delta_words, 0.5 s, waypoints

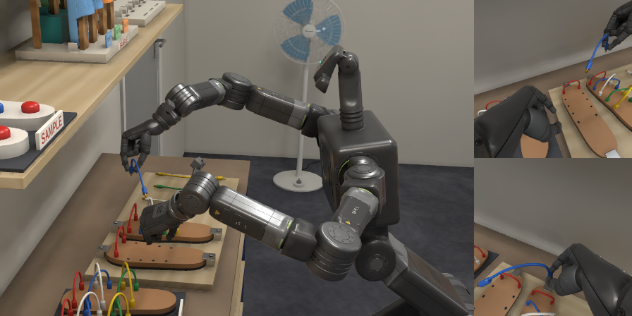R -258 692 1663, -12 92 -37, -99 -9 8, 0, tips 15 36 124, 16 58 126, 6 45 63, -10 42 56, -22 41 51. L -155 761 1415, 5 88 47, 99 0 -10, 9, tips 15 -29 124, 15 -64 125, 6 -43 74, -10 -40 66, -22 -39 59. Base. Camera 911, 1 37 93, 100 -3 0

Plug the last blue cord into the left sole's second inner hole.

R right 5 down 39 near 80 tipnear 6 cw 7 tipright 4 close 1t501510497i501491497m500500500r500500500l501500500 L right 0t500500500i500500500m500500499r500500500l500500500 B500500500
